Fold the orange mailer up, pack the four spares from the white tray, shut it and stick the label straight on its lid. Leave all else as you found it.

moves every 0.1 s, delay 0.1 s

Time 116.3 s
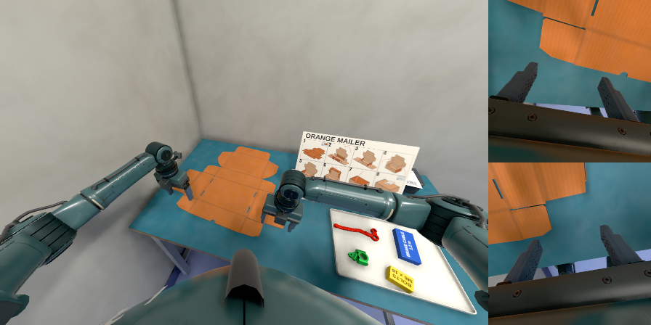C541 R523636320494600502594506467078e594574288 L432635352507600497594492467081e397579285 E500542

R476538515500503501500e469515507 L485536523501502501500
R487527508 L492524512
R495519504 L497518505501501500500
R498517501 L499516502
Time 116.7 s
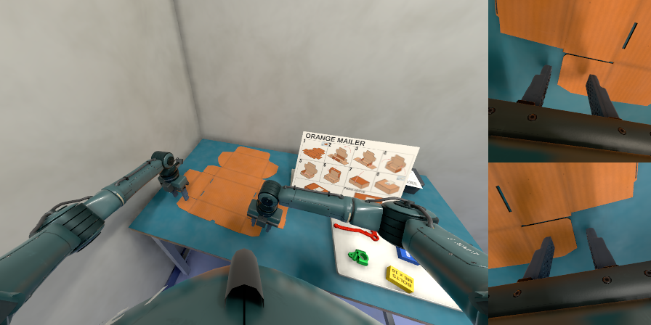C541 R513652326494600502592507463045e581581291 L426651361507600497593492464045e407580291 E500542

R500511501 L500511501
R500507500
hold
hold
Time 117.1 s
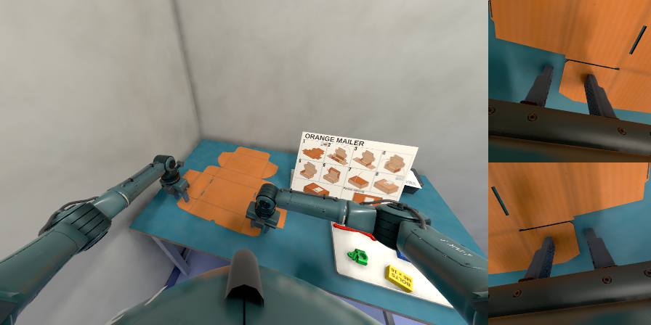C541 R512655327494600503593507463045e579582292 L425654362507600498593493463045e409581293 E500542

R496503502500501501500 L504502499
R492500504 L509500497
R490499505 L511500496
R492499502 L509500495
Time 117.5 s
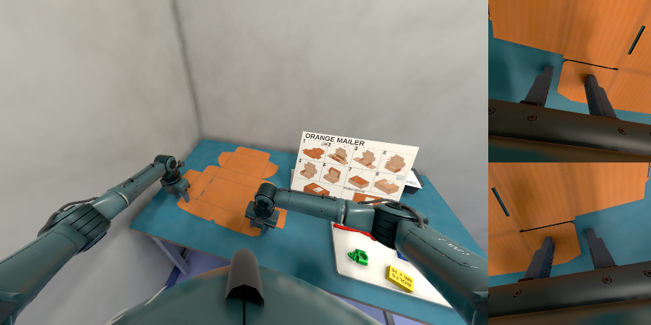C541 R511655327495600502592506462045e578582292 L427654361506600498593494464045e409582291 E500542

R498499496 L506500491
R502500489500499500500 L505500485
R504500483500498501500 L507500477500499499500
R506500478500498501500 L508500471500498499500
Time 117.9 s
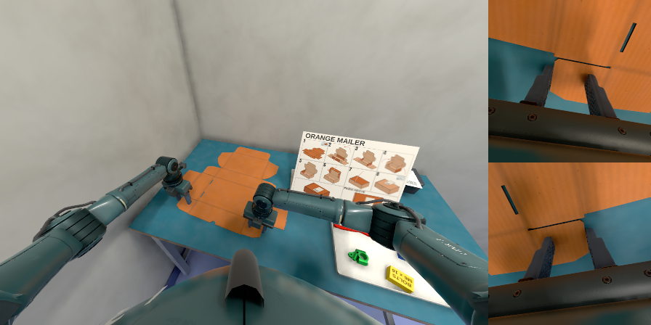C541 R510655326494600502592506462045e578583291 L429654358506600498593494464046e406583288 E500542

R507499476501498501500 L509500469499498499500
R506499476500498501500 L509500469499498499500e481504480
R506499477500498501500e513499493 L508500469499498499500e482502481
R506499477500498500500e513498494 L508500469499498499500
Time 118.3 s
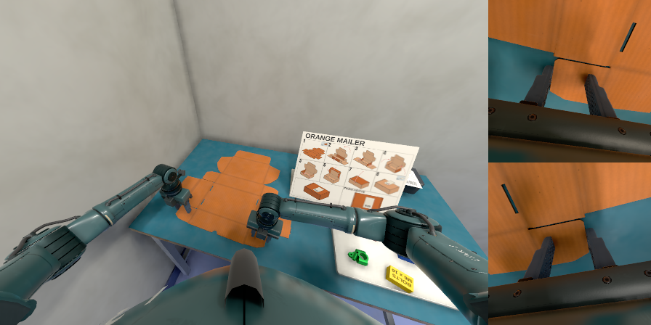C541 R513655316494600502594507465045e584584288 L431654347506600498594494466046e398586280 E500542

R507499476500498500500 L509500469499498499500
R506500477500498501500 L509500469499498499500
R506500476500498501500 L509500469499498499500
R506499477500498501500 L509500469500498499500
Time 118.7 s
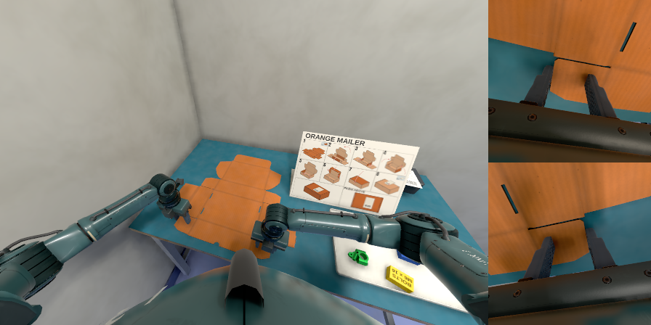C541 R516655307494600502595506468045e590583284 L434654334506600498595494469046e392587272 E500542

R506499477500498501500 L509500469500498499500
R506499477500498501500 L509500470499498498500
R505499480500498501500 L508500474499498498500
R504499484 L506500479
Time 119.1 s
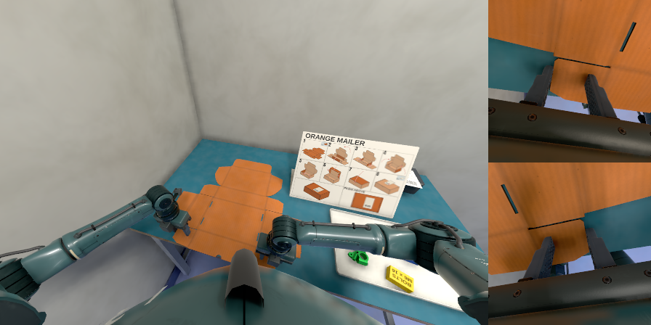C541 R519655297494600502595506471045e594584280 L436654322506600499596494472046e387587265 E500542

R507499490 L499499489
R510499494 L493499497
R510502497500500500500 L491502502
R506505498 L494505502
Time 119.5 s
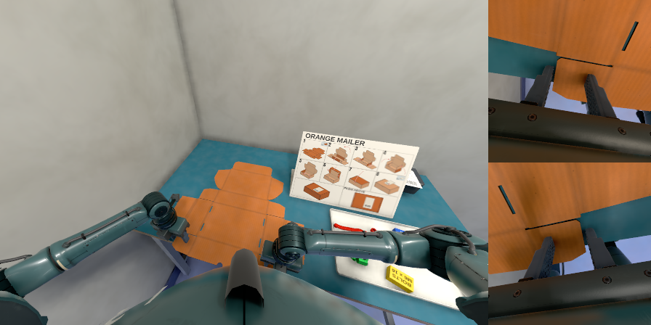C541 R522654292493600502596507472045e598583277 L435654317507600499596493473045e384586261 E500542

L497505501
L497505501
hold
hold
R497502502 L502503500
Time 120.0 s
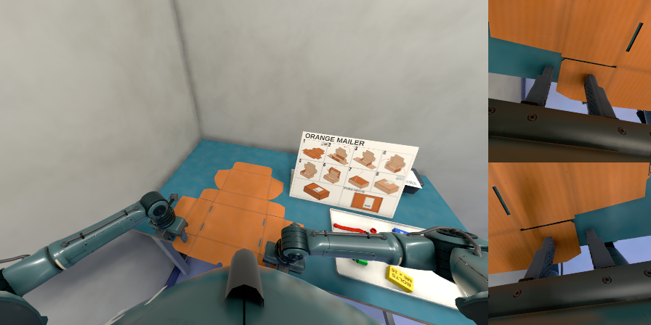C541 R523655292493600502596508472044e599583277 L435654318507600498596493473044e384586262 E500542

R493501504499499500500e493500507 L507501500500499500500
R489501505500499500500e491500508 L510501499
R490501504 L512501498
R493501502
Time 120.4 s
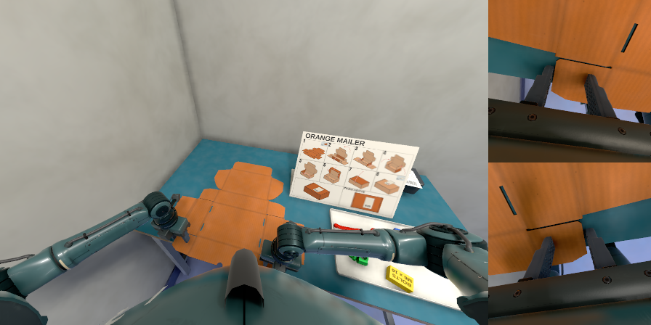C541 R521655293494600502596506473045e597583279 L437654317506600498596493474045e385587262 E500542

R496500501 L505500499500500500500
R496497501499500496500 L505497499501500504500
R495494501497500491500 L506494499502501509500
R494491501497500489500 L506491499503501511500
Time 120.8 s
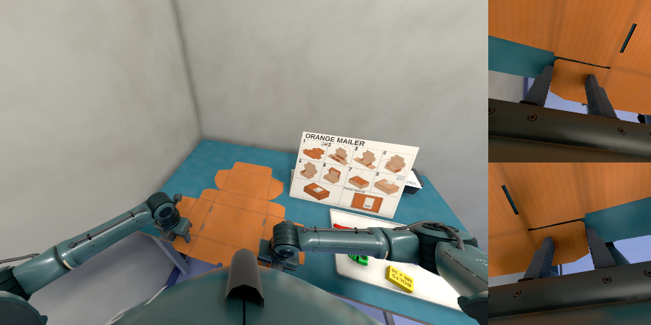C541 R521654293500600500596500473046e594584280 L437654317500600500597500475046e386588262 E500542

R493488502498499491500 L507489499503500509500
R492483502500499500500 L509484498500500500500
R489479503503500510500 L512480497497501490500
R485476504505500517500 L516477495496501483500
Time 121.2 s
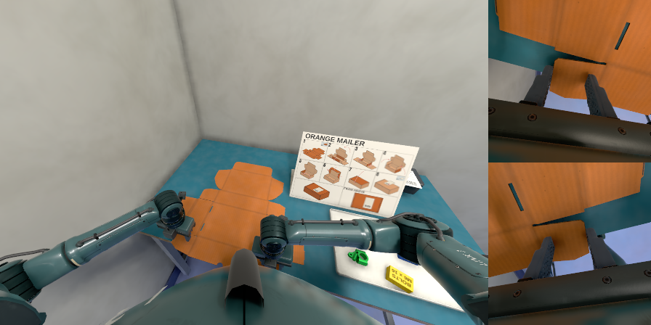C541 R520649294508600498596492473046e588584285 L438648317492600502596508475046e388588265 E500542

R481475506505500519500 L521476494495500481500
R475478507504500517500 L526479493495500483500
R472484508503500513500e498499503 L529485492496501487500
R468493509503500512500e492503505 L532494492497501488500
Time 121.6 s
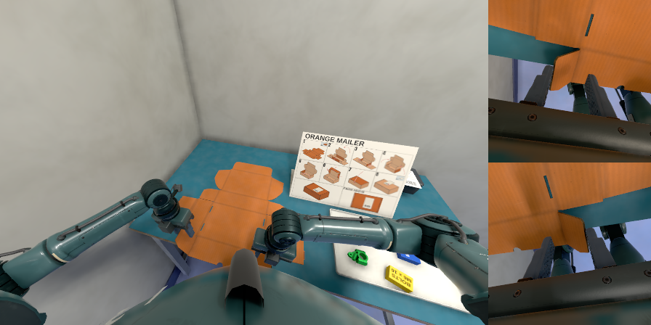C541 R512639296487599504595514473046e594582283 L446638315513599496596486475046e385586265 E500542

R468504509503500512500 L532505492497500488500
R469515508503500512500 L532515492497500487500
R472523508503500512500 L530525493496500487500
R475518508503500512500 L524533494496500488500
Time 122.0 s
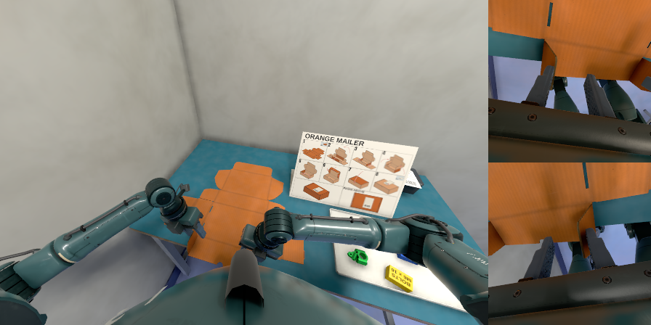C541 R500640300472596508592529474045e590584285 L458635312529596493592471475043e387588265 E500542

R480518507503500510500 L515537497497500490500
R486516504502500508500 L515520496499501491500
R491515502502500506500 L510515497500500494500
R495510501501500504500 L505510499500500496500
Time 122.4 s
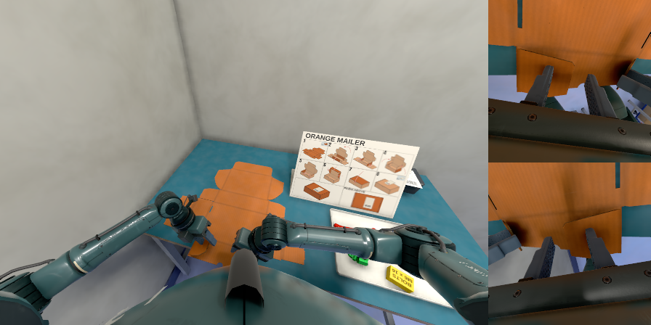C541 R493647301460591511587542475045e588589281 L465646310540591489588458476045e392594262 E500542

R499502500500500501500 L500502500500500499500
R507489498498500495500 L493489502501500505500
R515479497497500489500 L486479504503500511500
R522479495496500485500e500484516 L478479506504500515500
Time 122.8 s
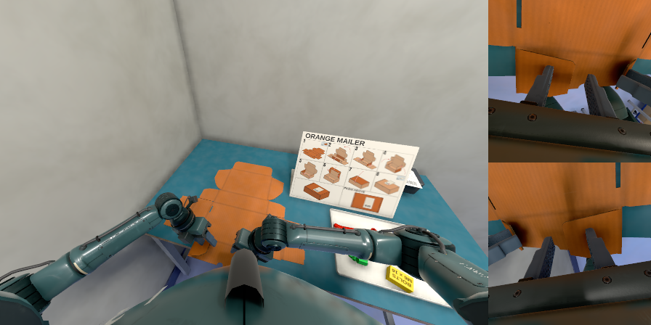C541 R494646301462592510588539475045e588589280 L464645310538592490589461476045e392594261 E500542

R529484494496500484500 L471484509504500516500
R538489500497500487500 L467489520503500513500
R545493511497500490500 L467492532502500510500
R542499528498500493500 L478499545502500507500
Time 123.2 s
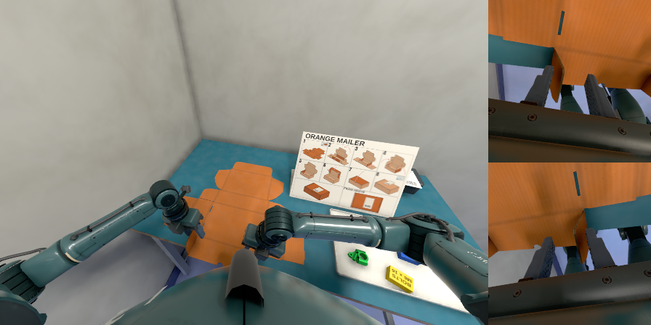C541 R508640300481598506594520473045e590583284 L452639316519598495595480475045e389589265 E500542

R534507542498499495500 L491506553501500504500
R529512549499499497500 L498512557501500503500
R529514549499500497500e502489507 L499514558501500503500
R530515548499500497500 L499515558502500504500
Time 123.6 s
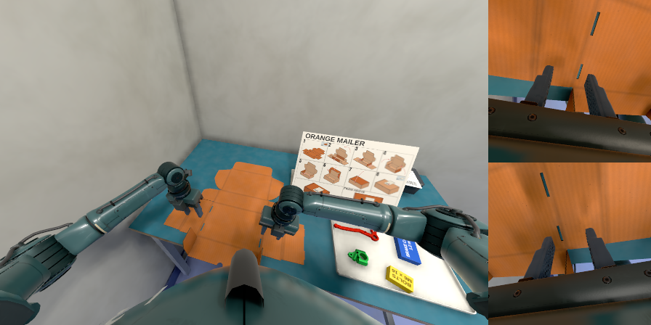C541 R522642317487599503596513474045e596577284 L448642338513599496596486475045e396587277 E500542

R528514547500500497500 L498514556502500504500
R526513543500500497500 L499513552502500503500
R524512539500500497500 L499512548502500502500
R519512532500500498500 L499512539501500502500
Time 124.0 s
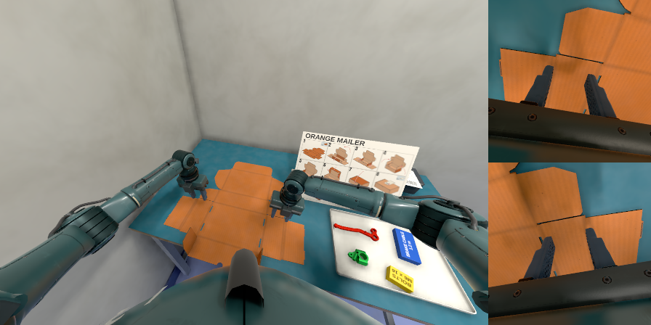C541 R534648336491600502596509473045e595574288 L448647360509600497596491475045e412584291 E500542

R512513521 L499512525501500502500
R505514510500500499500 L499513512
R502515502 L499516504
R500513500 L500514502
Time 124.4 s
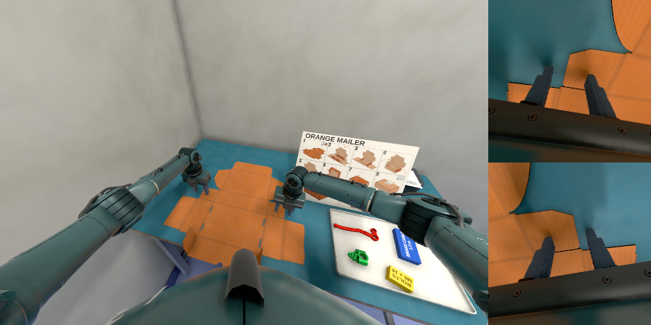C541 R539653343493600502596507473045e591575290 L447652369507600498596493474045e426578300 E500542

R500507500
hold
hold
R496503502 L508502499
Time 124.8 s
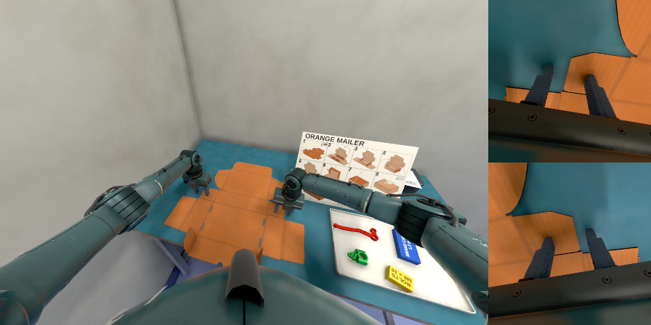C541 R539655344494600502596506473045e590576290 L447654370507600498596493475045e429578301 E500542

R492501505 L515501497
R489501506 L517501496500501499500
R489501504 L512501497
R492500502 L507501498
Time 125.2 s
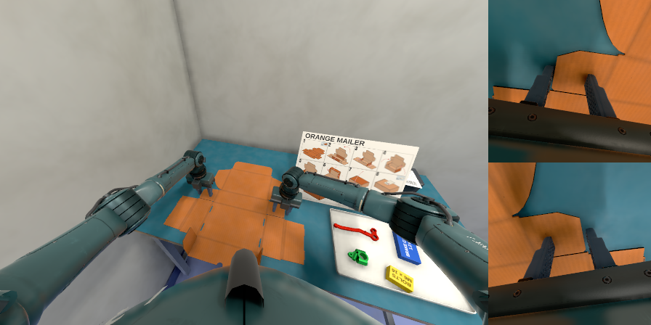C541 R536655345494600501596506473045e587577291 L452654368506600498596493474045e429579300 E500542

R495500501500500501500 L504500499500500500500
R495497501499500496500 L504498499501500504500
R495494501498500491500 L504495499503500509500
R494491501497500489500 L505491499503500512500
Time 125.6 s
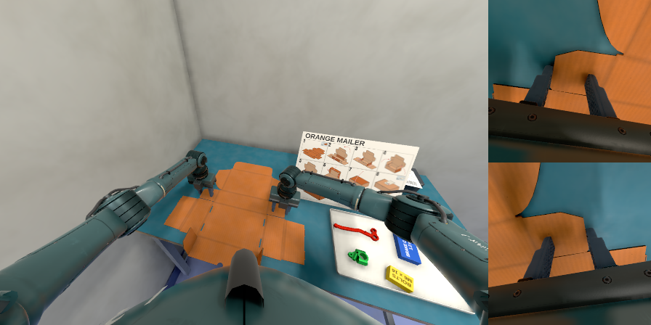C541 R536654345500600500596500473046e586576292 L452654368501600500597499474046e429580299 E500542

R493488501498499491500e483491513 L507489499503500510500e500496502
R491484502500499500500 L509484498500501500500
R488479503503500510500 L512480497497501490500
R484475504505500517500 L516476496495500483500
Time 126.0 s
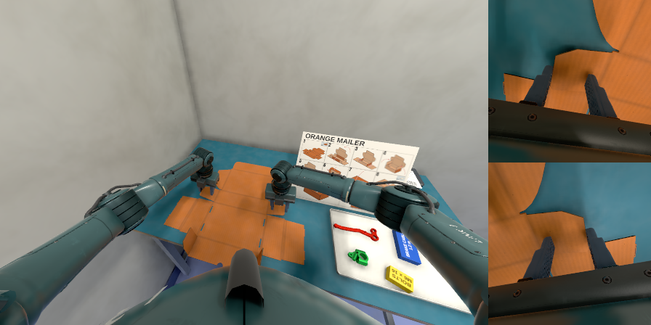C541 R535649345508600497596492473046e581574297 L453648368492600502596508474046e428579300 E500542

R480474505505500519500 L520476495495500481500
R474477506504500517500 L525479493496500483500
R471483507503500513500 L529485492497501487500
R468494508503499511500 L532495492497501489500
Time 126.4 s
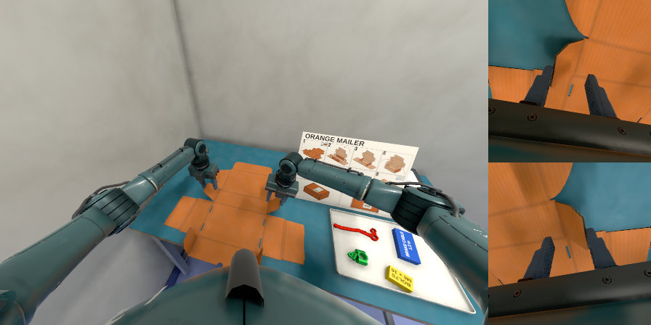C541 R527638348486599504595514473045e588572294 L460638366514599497596486475046e423578300 E500542

R468505508503499511500 L532505492496500489500
R470516507503500512500 L532516492496500487500
R473526506502500512500e490516496 L529526493496500487500
R478535505501500511500e490518495 L523536494496500488500
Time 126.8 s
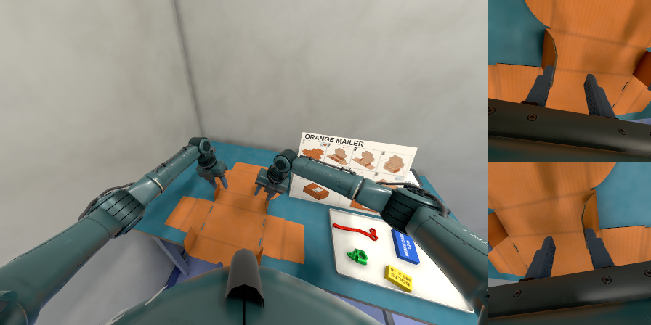C541 R514636353471595510592531475043e584574297 L473635364529595493592470475043e426579301 E500542

R484541503500500509500 L515541496496500491500
R484520504503500509500 L517520498499500491500
R491514500503500506500 L510513497500500494500
R495510500 L504510498500500496500
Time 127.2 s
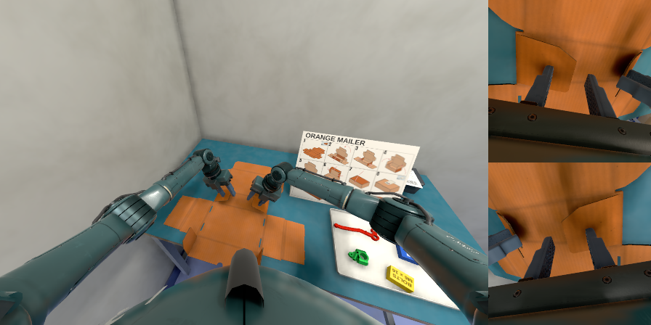C541 R508647353460591511587542476045e580580293 L480647361541591489588458477045e432583298 E500542

R499503501 L500503500500500499500
R506488499499500495500 L494489502502500505500
R514478497497500489500 L487479504503500511500
R523477495496500485500 L477477506504500515500
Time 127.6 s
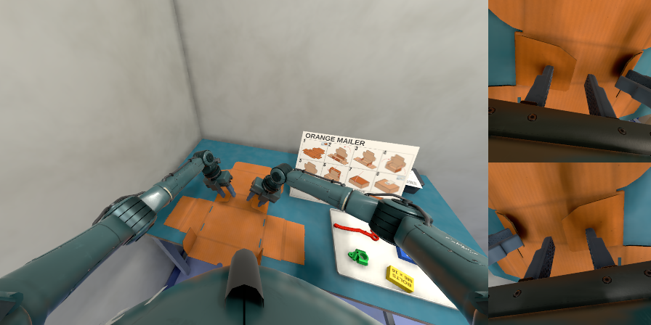C541 R509646352462592511589539475045e579580293 L479646361538592490589461476045e432583297 E500542

R529483490496500485500 L469482506504500516500
R534488479496500487500 L460488499503500513500
R536492468497500490500 L454493489502500509500e462500489
R535501458498500493500 L449502480501500507500
